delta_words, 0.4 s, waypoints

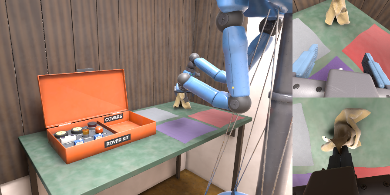R 300 303 1616, -21 95 23, 74 1 67, 6. L 249 301 1336, 19 53 83, 98 0 -22, 94. Base. Camera 492, 0 24 97, 100 -1 0

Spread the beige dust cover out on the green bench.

R right 7 up 63 away 11 tipaway 6 ccw 2 tipleft 6 close 6 L right 0 tipaway 0 B500500500
